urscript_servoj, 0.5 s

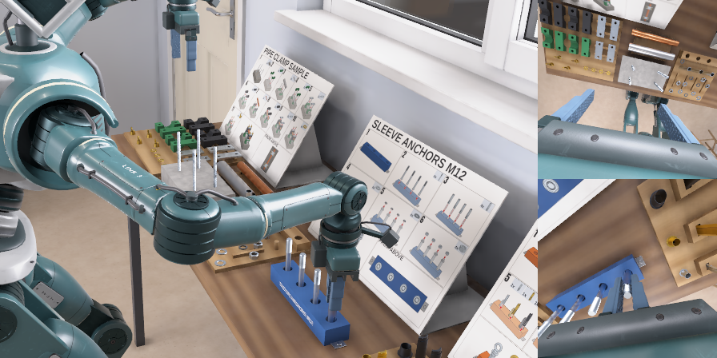R joints 71 70 -77 89 -96 85 -147, 457 -441 836, -1 0 -100, -27 -96 0, 15. L joints 116 55 -87 106 -69 108 -125, 402 253 1089, 0 0 -100, 0 -100 0, 110. Torso joints 335. Base. Camera -84 -1330 1547, 38 82 -42, 92 -40 4
servoj([1.2340, 1.2260, -1.3442, 1.5473, -1.6799, 1.4828, -2.5571]) # right
rq_move(221) # right
servoj([2.0171, 0.9663, -1.5187, 1.8529, -1.1960, 1.8929, -2.1847]) # left
rq_move(0) # left
set_torso([0.335])
set_base([0.000, 0.000, 0.0000])

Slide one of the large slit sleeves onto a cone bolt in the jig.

servoj([1.2323, 1.2262, -1.3451, 1.5483, -1.6817, 1.4796, -2.5561]) # right
rq_move(187) # right
set_base([0.000, 0.000, 0.0001])
